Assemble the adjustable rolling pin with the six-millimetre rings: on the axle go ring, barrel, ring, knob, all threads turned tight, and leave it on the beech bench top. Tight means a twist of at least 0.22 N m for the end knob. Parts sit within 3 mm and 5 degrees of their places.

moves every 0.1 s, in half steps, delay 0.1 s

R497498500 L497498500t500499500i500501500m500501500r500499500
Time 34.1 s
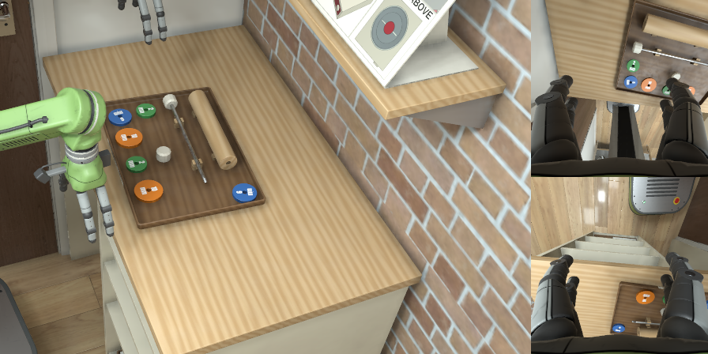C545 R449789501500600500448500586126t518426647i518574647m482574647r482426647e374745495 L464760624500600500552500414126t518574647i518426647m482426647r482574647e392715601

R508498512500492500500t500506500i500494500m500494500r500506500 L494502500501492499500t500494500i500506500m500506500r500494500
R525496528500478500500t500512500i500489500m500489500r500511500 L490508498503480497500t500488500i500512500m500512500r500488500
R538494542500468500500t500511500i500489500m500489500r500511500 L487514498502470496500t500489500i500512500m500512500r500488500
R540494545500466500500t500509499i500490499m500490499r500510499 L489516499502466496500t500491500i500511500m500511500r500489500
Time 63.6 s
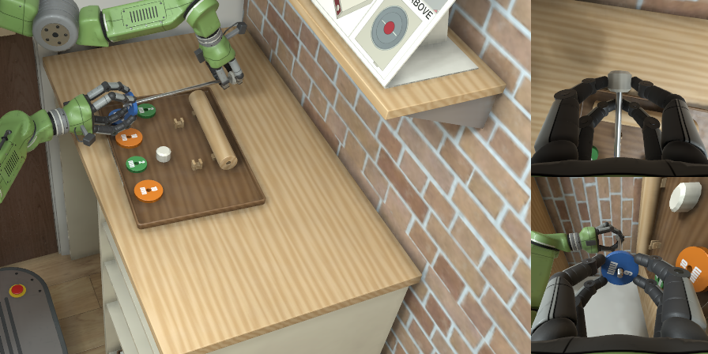C545 R460792585587501549500600499039t519473646i518528646m482528646r482473646e395776479 L518792617535592520550500413026t519521646i518479646m482495645r482504645e420747595

R506498503i502481495m502481494r502517495
R503498503i502481494m502481494r502517495
Ri502481494m502481494r502517495
Ri502481494m502481494r502517495
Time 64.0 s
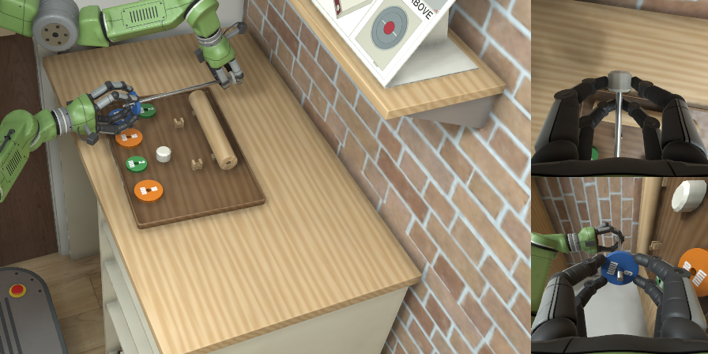C545 R462792586587501549500600500039t519473646i518528646m482528646r482473646e395776480 L518792617535592520550500413026t519521646i518479646m482495645r482504645e420747595

Ri502481495m502481494r502517495
Rt500510497i501486496m501485496r501513496
Rt500503499i500495499m500495499r500505499
R497498500501500501500t500499500i500501500m500501500r500499500
Rt500499500i500501500m500501500r500499500
R497498500500500500500t500499500i500501500m500502500r500499500
Rt500498500i500502500m500502500r500498500
Rt500494500i500506500m500506500r500494500
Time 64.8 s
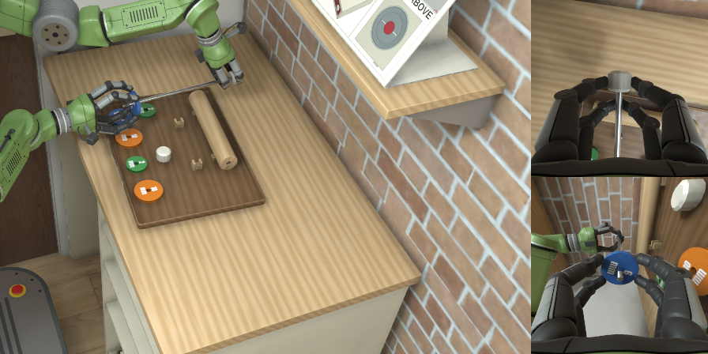C545 R461792586587501549499600500043t519471646i518530646m482531646r482471646e395776480 L518792617535592520550500413026t519521646i518479646m482495645r482504645e420747595

Rt500493500i500507500m500506500r500494500
R494500497m500504500
R475500485499500499500
R453498472i500500501m500500501
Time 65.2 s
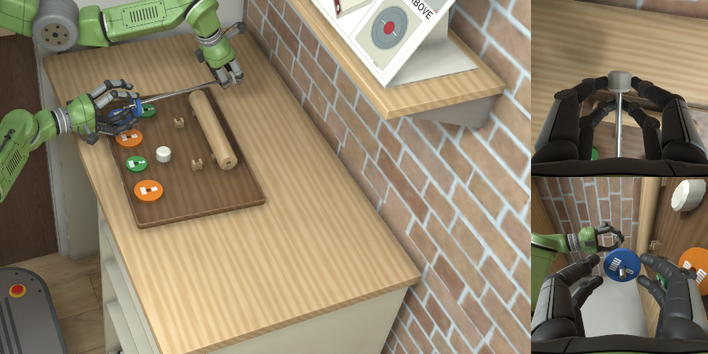C545 R461792586587501549499600500056t519465646i518537646m482536646r482465646e395776480 L518792617535592520550500413026t519521646i518479646m482495645r482504645e420747595

R444494459498500504500i500499501
R452490449495502510500
R491480436489502524500r500499501
R535470431481504539500 L491498502500498500500
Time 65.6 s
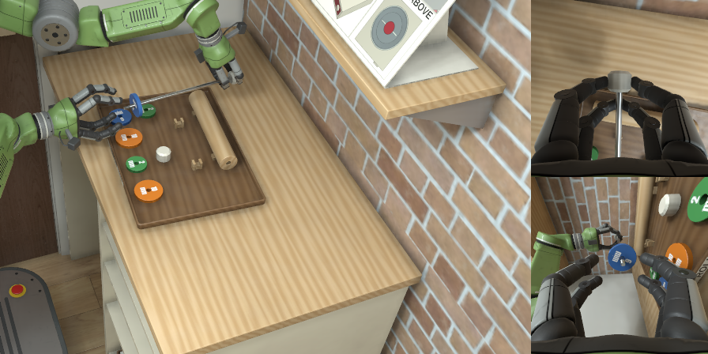C545 R452791578587505549496600498057t519464646i518537647m482536647r482465646e398774472 L518792617535592520550500413026t519521646i518479646m482495645r482504645e420747595

R569466451478504550500 L458502511496486496500
R586466482477504553500 L424506520492474491500
R594468512478504550500 L404508528488468489500
R600472531476504548500 L402506532488468489500
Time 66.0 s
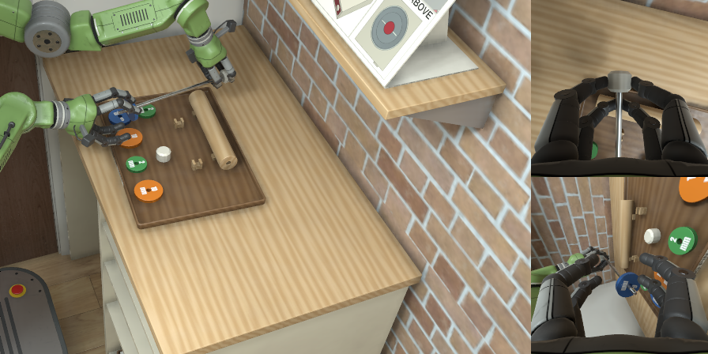C545 R464787567581540543464592484056t519464646i518536647m482536647r482464647e388769468 L510793619536591521558496419026t519521646i518479646m482495645r482504645e413753596

R604482541475504550500 L405510532489468491500
R604490544475504553500 L407512528489466491500
R599500550475504553500 L407510525489466491500
R592510557475504553500 L407508525489466491500
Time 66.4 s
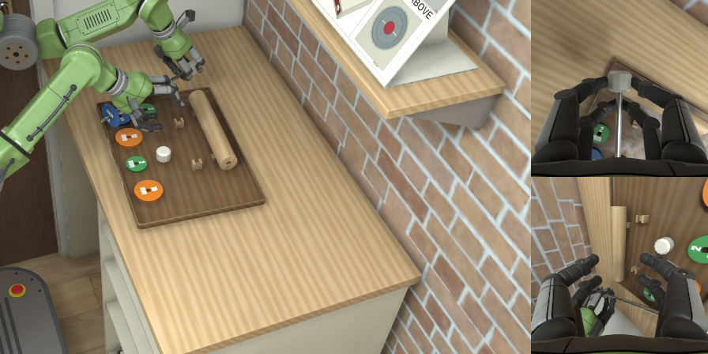C545 R485784575562572531433569472056t519464646i518536647m482536647r482464647e400768501 L490795626539589522574484435026t519521646i518479646m482495645r482504645e395764596

R576522563475504550500 L407508525489468491500
R565532566476506546500 L408508524490468492500
R549536561478506539500 L420506521490472492500
R538532552483504532500 L435504518492478494500
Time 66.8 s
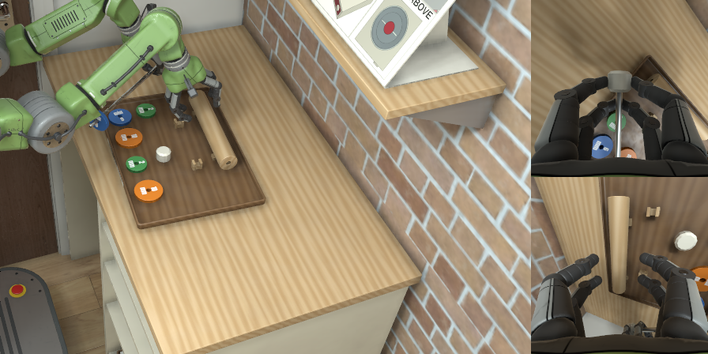C545 R501788585535592518415539466056t519464646i518536647m482536647r482464647e429754527 L474797631540588524584475452026t519521646i518479646m482495645r482504645e378771594

R528526537488502522500 L453504513494484497500
R517518522492502515500 L466502507496488498500
R507512510 L482500500
R501506504499500501500 L492498497
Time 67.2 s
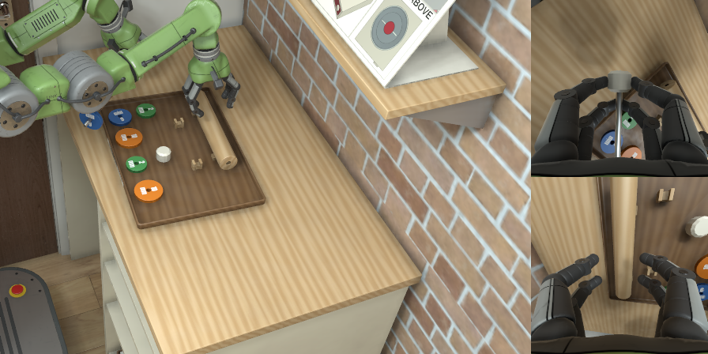C545 R509794596514599505407515465056t519464646i518536647m482536647r482464647e444741540 L461798635540588526589469468026t519521646i518478646m482495644r482503645e370773592

hold
R499500499500500500500
hold
R499500499
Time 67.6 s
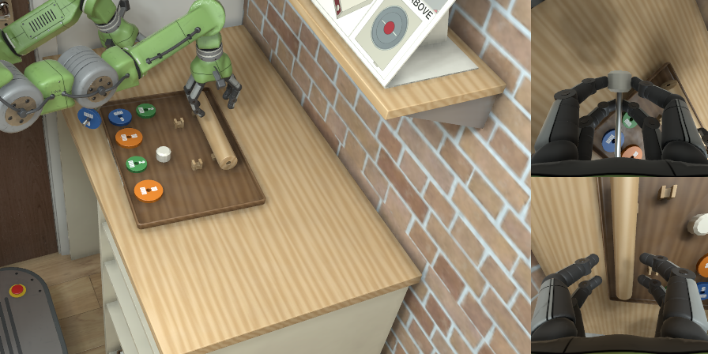C545 R510795596513599504407513465056t519464646i518536647m482536647r482464647e445739541 L460798635540588526590469468026t519521646i518478646m482495644r482503645e369773592

hold
hold
hold
hold
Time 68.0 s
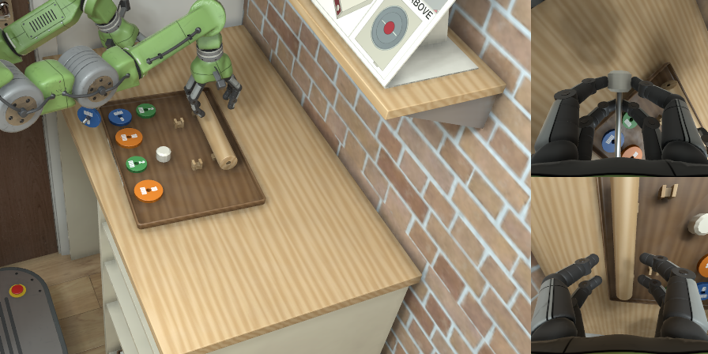C545 R510795596513599504407513465056t519464646i518536647m482536647r482464647e445739541 L461798635540588526590469468026t519521646i518478646m482495644r482503645e369773592

R497498497
L497498497
R499498496
hold
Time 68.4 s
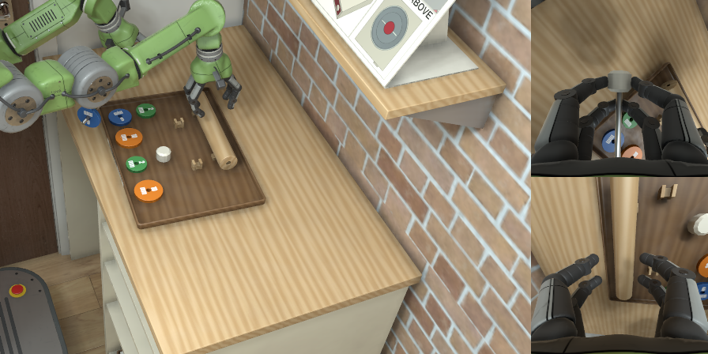C545 R510795596513599504407513465056t519464646i518536647m482536647r482464647e445740541 L460798635540588526590469468026t519521646i518478646m482495644r482503645e369773592

hold
hold
R491518508
R484540518
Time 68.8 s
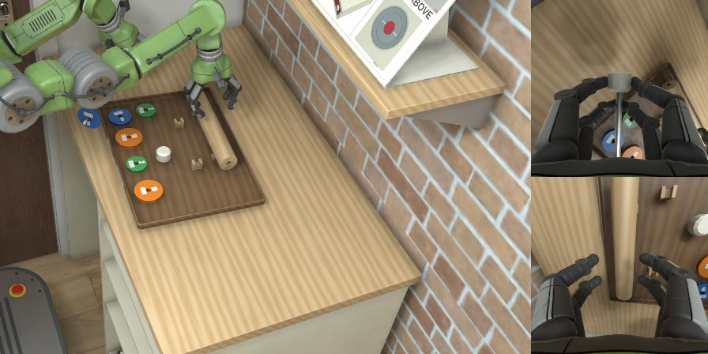C545 R510795596513599504407513465056t519464646i518536647m482536647r482464647e445740541 L460798635540588526590469468026t519521646i518478646m482495644r482503645e369773592

R482550519
R489546515
R497540508
R499534501
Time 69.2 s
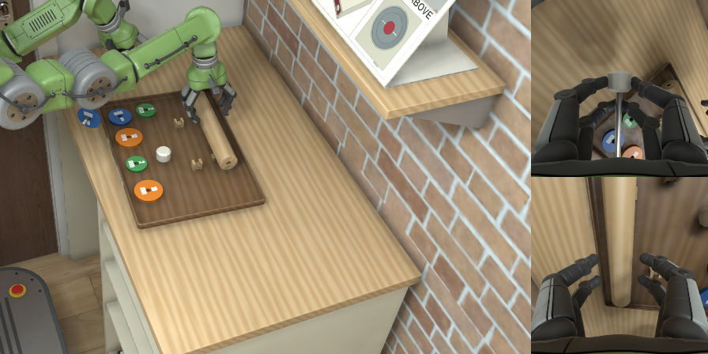C545 R507804600513599504407513465056t519464646i518536647m482536647r482464647e444742543 L460798635540588526590469468026t519521646i518478646m482495645r482503645e369773592

R501526499 Li501536482
R500520497 Li501536482
R500514497 Li501536482
R499510499 Li501536482
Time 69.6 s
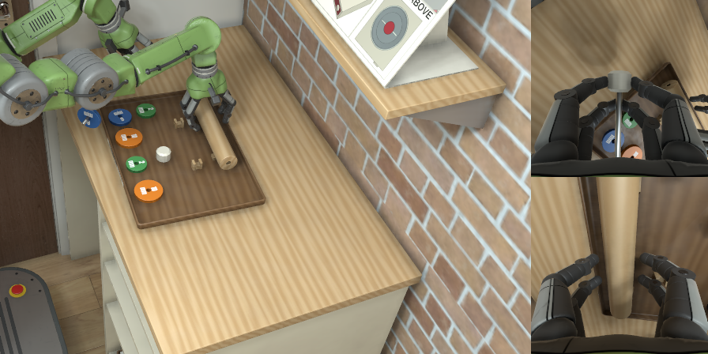C545 R508811600512599504407513465056t519464646i518536647m482536647r482464647e445743544 L460798635540588526590469468026t519521646i518478646m482495645r482503645e369773592

Lt499476489i501536482
R499502499 Li502536482
Li502536482
Li502536482r500471479
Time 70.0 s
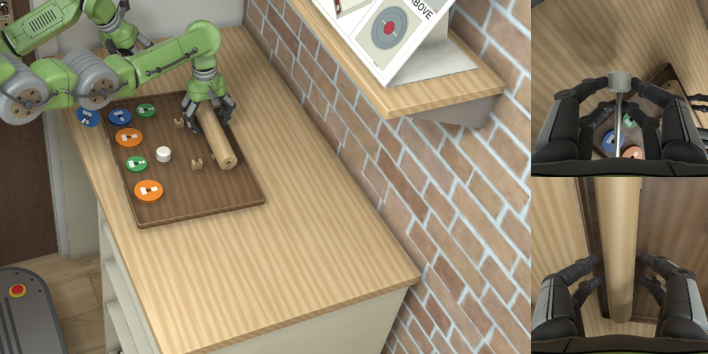C545 R508813601513599504407513465056t519464646i518536647m482536647r482464647e445743544 L460798635540588526590469468026t518521646i518478646m482496644r482502645e369773592

Li502536482
Li501536482
Rt500502501i500497500m500497500r500503500 Li501536482
R500498497500502500500t500505501i500495500m500495500r500505500 Li501536482
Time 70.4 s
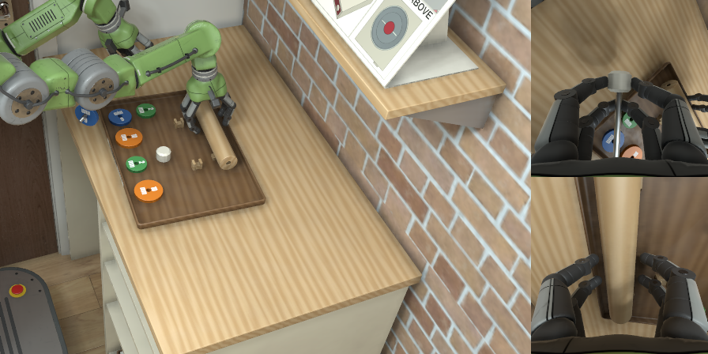C545 R508813601513599504407513465056t519464646i518536647m482536647r482464647e445743544 L460798635540588526590469468026t518521646i518479646m482496644r482502644e369773592

Rt500505500i500495500m500495500r500505500 Li501536482
R497498497t500506500i500494500m500494500r500506500 Li501536482
Rt500506500i500494500m500494500r500506500
R497498497t500505500i500494500m500494500r500506500
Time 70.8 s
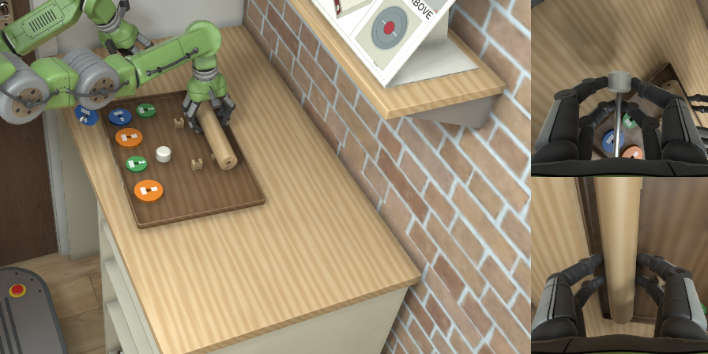C545 R508813601513599504407513466046t519469647i518531647m482531647r482469647e445743544 L460798635540588526590469468026t518521646i518478646m482496644r482502644e369773592

Rt500501499i500499499m500498499r500501499
Rt500511497i500485496m500484496r500515496
Rt500521493i500471489m500471489r500529489
Rt500528489i500462483m500462483r500538483
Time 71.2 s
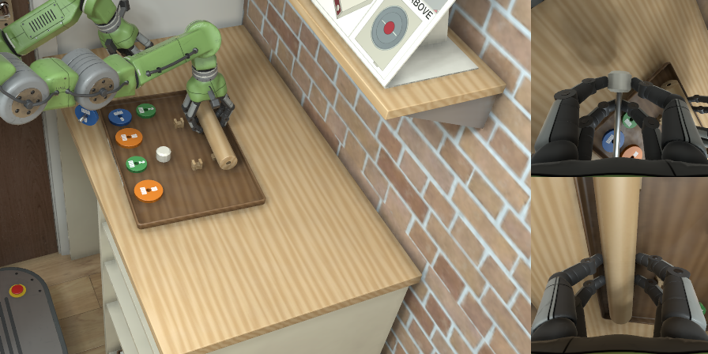C545 R508813601513599504407513466041t519472647i518528647m482528647r482472647e445743544 L460798635540588526590469468026t518521646i518478646m482496644r482502644e369773592

Rm500462483
hold
R497492497r500536484
R497468497500498500500
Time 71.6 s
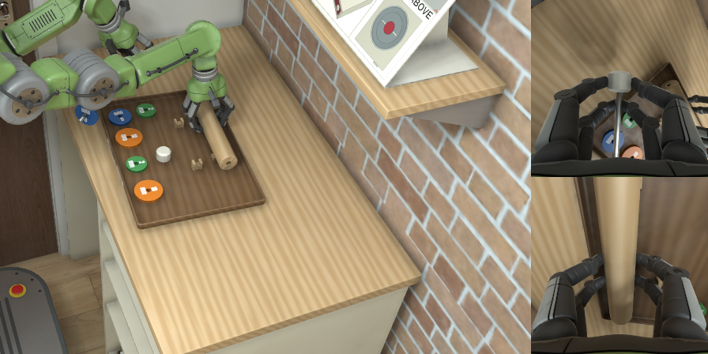C545 R508813601513599504407513466038t519474646i518528646m482528646r482474646e445743544 L460798635540588526590469468026t518521646i518478646m482496644r482502644e369773592

R499442499
R499436499
R497446497
R497462497
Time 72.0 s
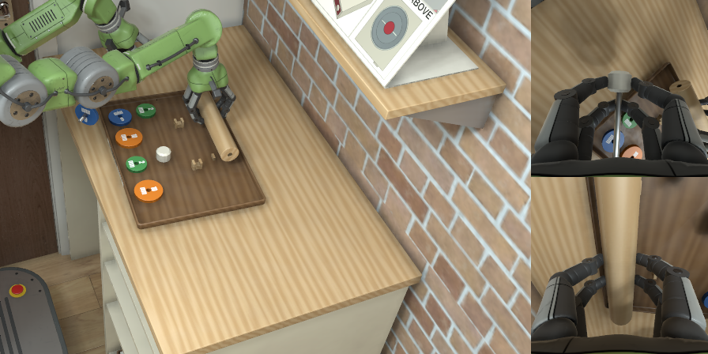C545 R508804601513599504407513465038t519474646i518528646m482528646r482474646e445741543 L460798635540588526590469468026t518521646i518478646m482496644r482502644e369773592

R500472500
R499486499
hold
R497496497
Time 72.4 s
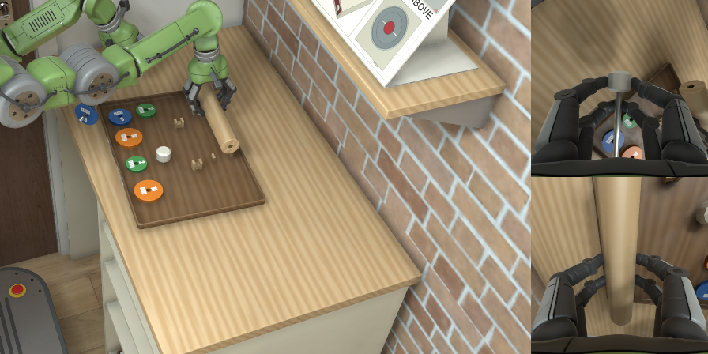C545 R508799601512599504407513465038t519474646i518528646m482528646r482474646e445740544 L460798635540588526590469468026t518521646i518478646m482496644r482502644e369773592

hold
R497494497 L497496497
R497486497e501486501 L497486497e504490502
R497470497e501470501 L499470499e504474502
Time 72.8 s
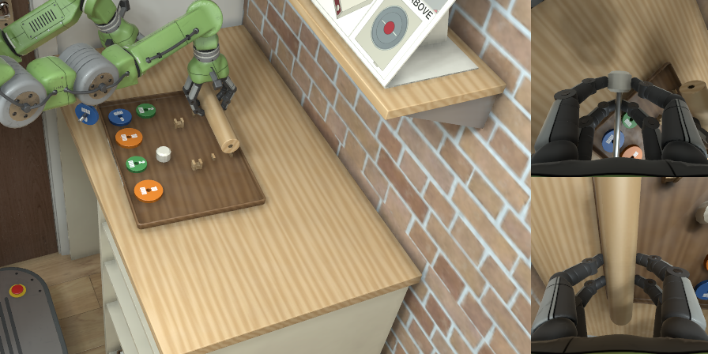C545 R508799601512599504407513465038t519474646i518528646m482528646r482474646e445740544 L460798635540588526590469468026t518521646i518478646m482496644r482502644e369773592

R499454499e503456503 L499456499e504460502
R497450497e503454503 L497452497e504456502
R497456497e501456501 L497456497e503458500
R497470497e501464501 L499468499e501468501
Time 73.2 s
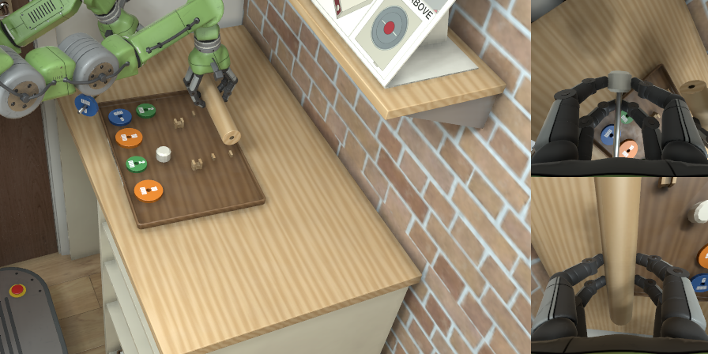C545 R508793601512599504407513465038t519474646i518528646m482528646r482474646e445733544 L460792635540588526590469468026t518521646i518478646m482496644r482502644e369766592

hold
L499498499
hold
hold
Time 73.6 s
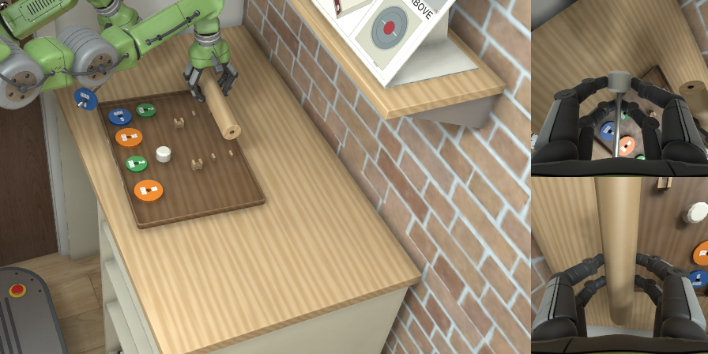C545 R508788601512599504407513465038t519474646i518528646m482528646r482474646e445728544 L460787635540588526590469468026t518521646i518478646m482496644r482502644e369762592

R497494497
R497494481 L498498491499496501500
R499498442500500497500 L500504476498486510500
R499502406500498494500 L502510463499478520500
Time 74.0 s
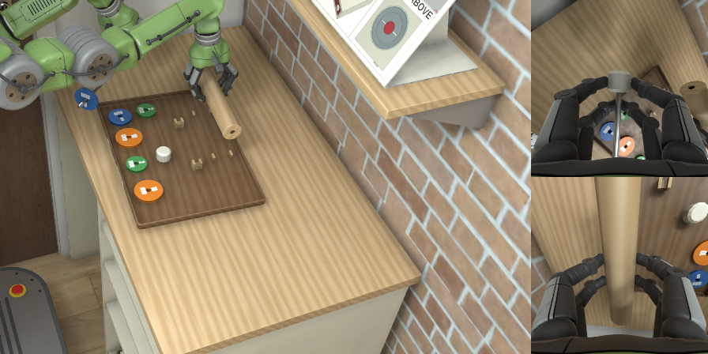C545 R508788600513599504407513465038t519474646i518528646m482528646r482474646e444729543 L460787635539588527590469469026t518521646i518478646m482495645r482502644e369762592

R499502391 L505512458497474524500
R500500390502498496500 L505512458497474524500
R500502392500498494500 L505512461499474523500
R500502395499498496500 L503512462499474523500
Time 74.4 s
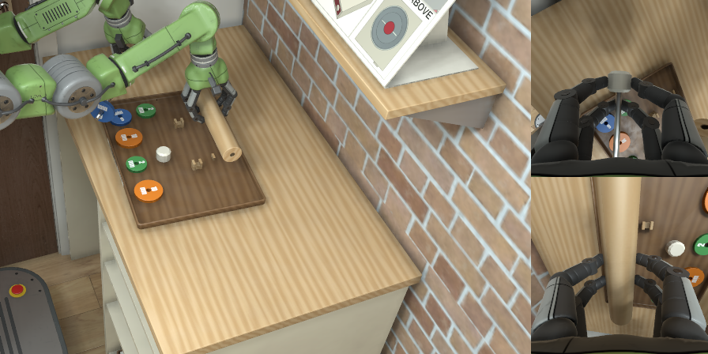C545 R508788580516599506408517464038t519474646i518528646m482528646r482474646e438739529 L461790627520593531598483486026t518521646i518478646m482495645r482502644e377759592

R498502397499496496500 L503512462496474522500
R500502395 L502514463496474522500
R501502394499498496500 L503512462498476521500
R503502395499498496500 L503512462498476521500
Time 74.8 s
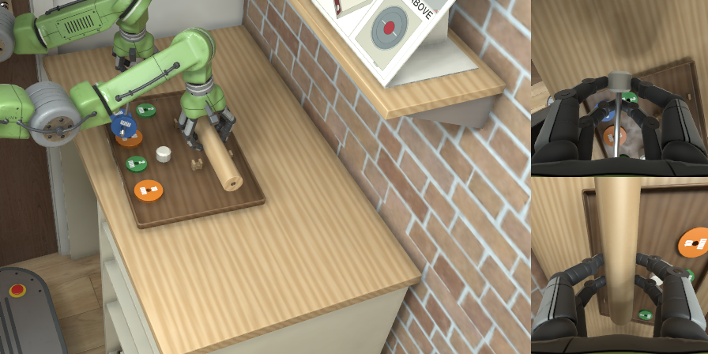C545 R508790558519598507410520462038t519474646i518528646m482528646r482474646e431745516 L461794619499595532600500505026t518521646i518478646m482495645r482502644e388755591

R504504397499498496500 L503512462498474521500
R507504397499498496500 L503514465496474522500
R508504396499498496500e491508481 L503514465496474522500e558456496
R508502404499498496500e495508483 L502512466498476521500e555454496
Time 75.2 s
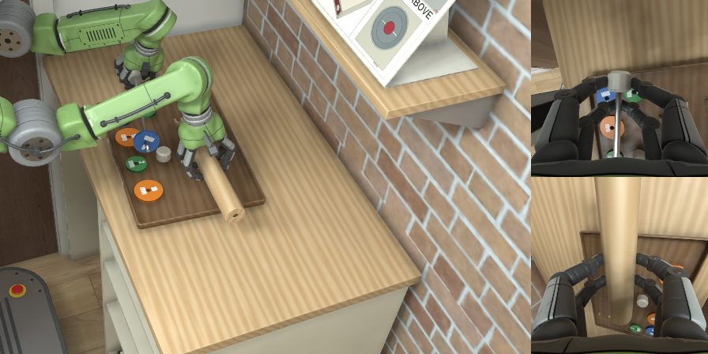C545 R509791536522597507411523461038t519474646i518528646m482528646r482474646e425748507 L462797612478593529596516523026t518521646i518478646m482496644r482502644e399748590

R506502420500498494500 L501510472499480517500t501476490i499536482
R500502438 L500508479498486513500i499536482
R501498459497500497500 L499502487498490507500i499536482
R498496477 L496500493498494504500i499536482
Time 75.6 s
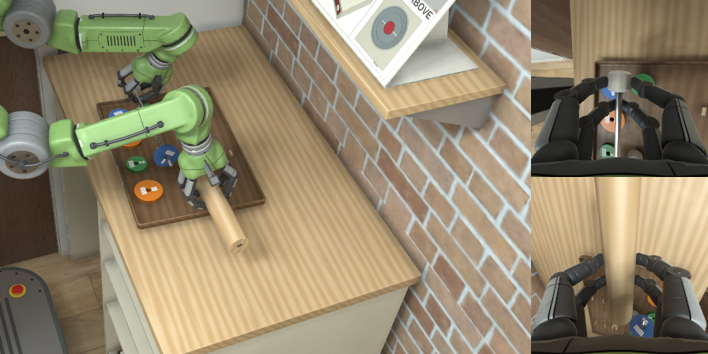C545 R511792518524597509412526460038t519474646i518528646m482528646r482474646e422750501 L462800605461589525588528537026t519521646i518478646m482496644r482502644e409741589

R498498489499500499500 Li499536482
L496500498i499536482
R497496500 L497498500i499536482
hold
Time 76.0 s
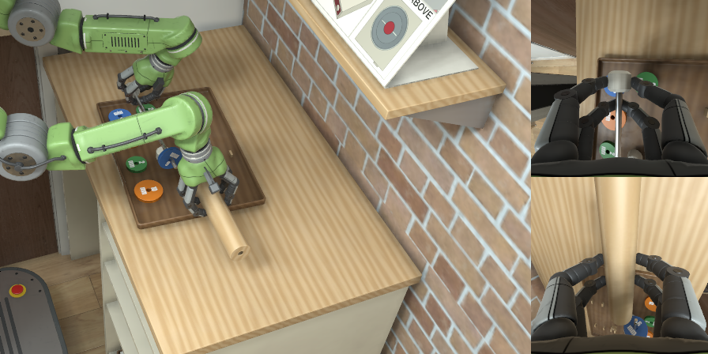C545 R512792515525596508412526460038t519474646i518528646m482528646r482474646e421750500 L462800604458588523587530540026t519521646i518478646m482496644r482502645e411740588

hold
hold
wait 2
L497498500499498499500
R497496503 L496496501
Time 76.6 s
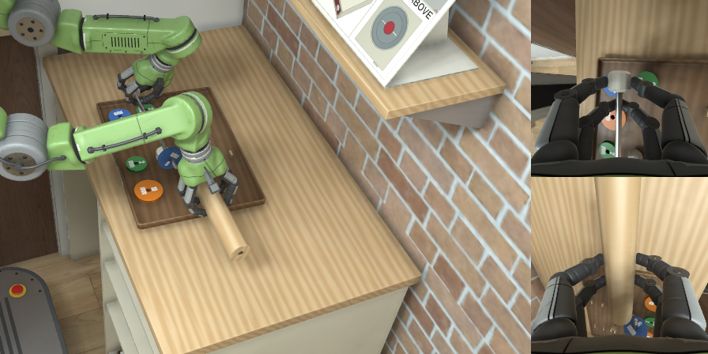C545 R512792515525596508412526460038t519474646i518528646m482528646r482474646e421750500 L462800604459588523587530539026t519521646i518478646m482496644r482502645e411740588

R496496504 L496496504
hold
hold
hold
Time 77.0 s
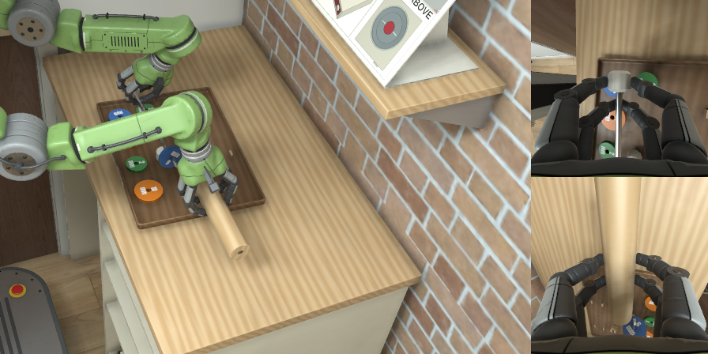C545 R511792515525596508412526460038t519474646i518528646m482528646r482474646e421750500 L462800604459588523586530540026t519521646i518478646m482496644r482502645e410740589

R481502503499498499500
R467506508496496498500
R460510509496496498500
R463508509496498498500
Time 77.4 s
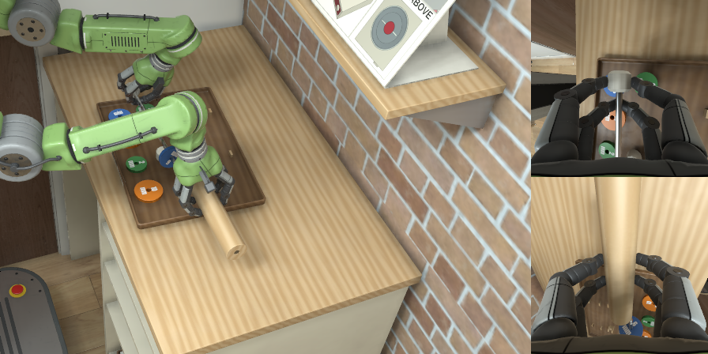C545 R509793516525596507413526459038t519474646i518528646m482528646r482474646e418751500 L462800604459588523586530540026t519521646i518478646m482496644r482502645e410740589

R473504509t499525490i500462483m500462482r500535485
R485500508499498499500
R494498505
R496498504
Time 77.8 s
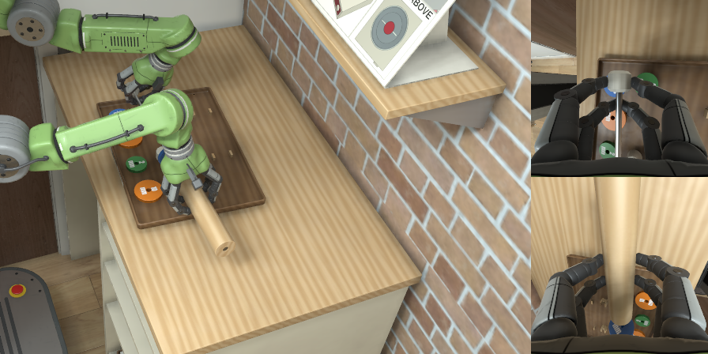C545 R503794518526596506414526456038t518474646i518527646m482527646r482474646e413753500 L462800604459588523586530540026t519521646i518478646m482496644r482502645e410740589

R496496504
hold
hold
hold
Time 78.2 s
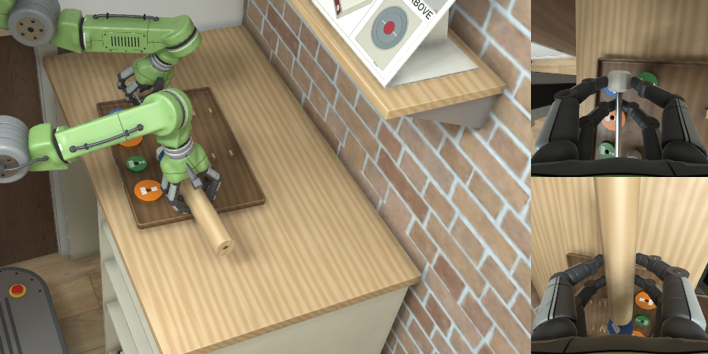C545 R503795518526596506414526456038t518474646i518527646m482527646r482474646e413753500 L462800604459588523586530540026t519521646i518478646m482496644r482502645e410740589

hold
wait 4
R497498503
R498498504
R497498506
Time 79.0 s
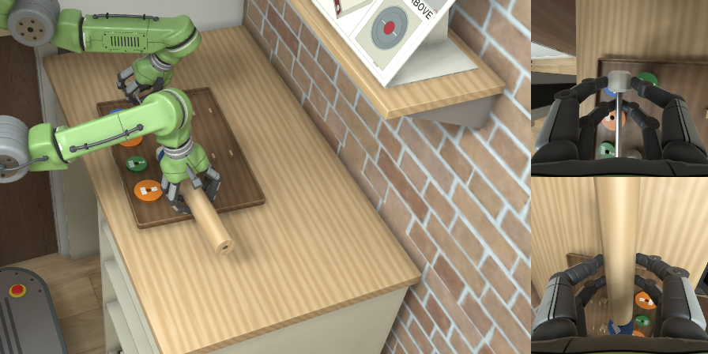C545 R503795519526596506414526456038t518474646i518527646m482527646r482474646e413753500 L462800604459588523586530540026t519521646i518478646m482496644r482502645e410740589

R494496508
R492498510
R492498510
R492498510
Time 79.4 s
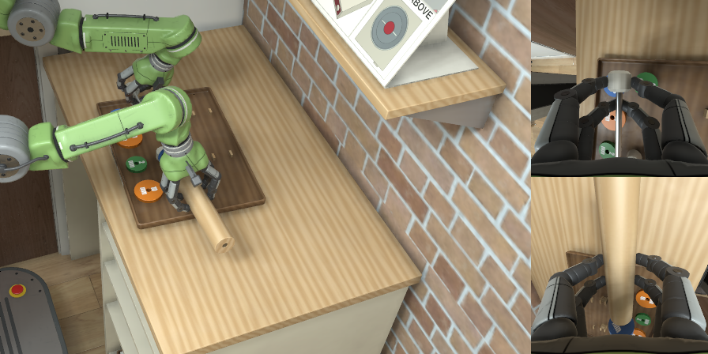C545 R503795520526596506414526456038t518474646i518527646m482527646r482474646e413753501 L462800604459588523586530540026t519521646i518478646m482496644r482502645e410740589

R492496510
R492496510
R492496510
R492496510
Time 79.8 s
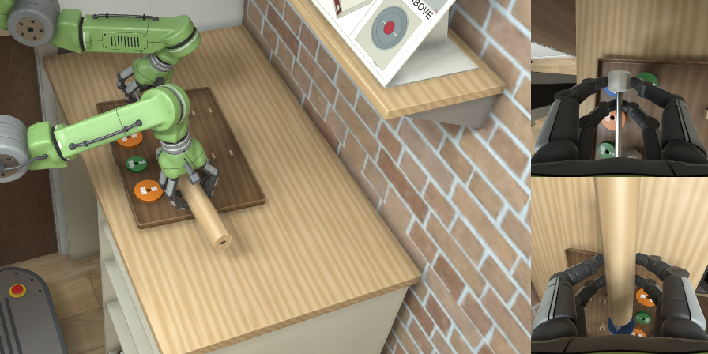C545 R502795522526596506414526456038t518474646i518527646m482527646r482474646e412753501 L462800604459588523586530540026t519521646i518478646m482496644r482502645e410740589

R492498510
R492498510
R492496510
R494496508
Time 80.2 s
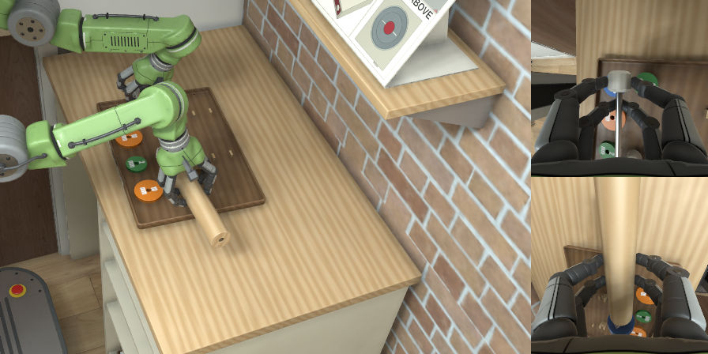C545 R501795524526596506414526456038t518474646i518527646m482527646r482474646e411753501 L462800604459588523586530540026t519521646i518478646m482496644r482502645e410740589

hold
hold
hold
R496496501
L497496497
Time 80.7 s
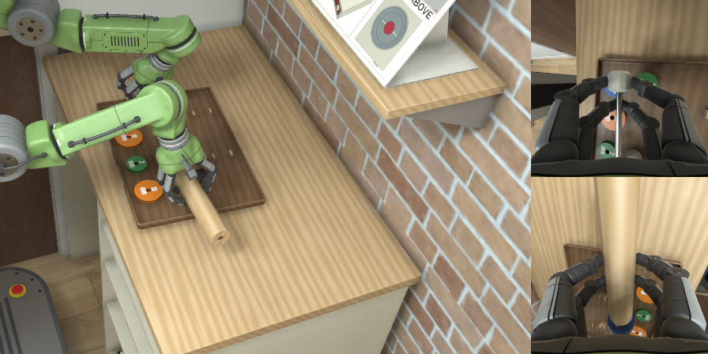C545 R500795525526596506414526456038t518474646i518527646m482527646r482474646e411753501 L462800604459588523586530540026t519521646i518478646m482496644r482502645e410740589

R494496505 L504496486
R491498511 L510496475
R491498514 L514496468
R491498514 L513496467
